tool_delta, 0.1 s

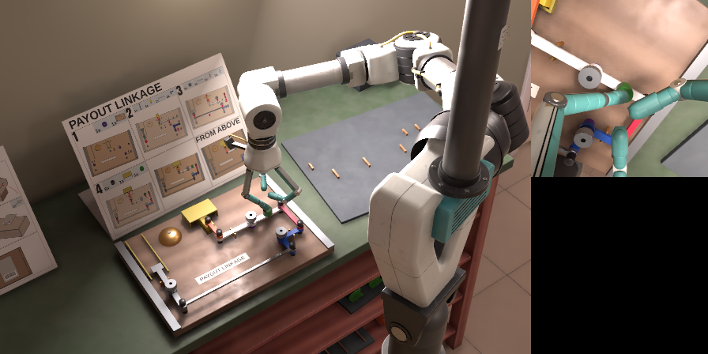R -59 1335 1275, -1 100 0, 84 1 54, 12, tips 0 5 196, 14 8 146, -13 8 146. Base. Camera 1395, -3 70 72, 100 4 0

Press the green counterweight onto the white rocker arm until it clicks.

R500506514499499500499t500491506i500500500m500500501 B500500500
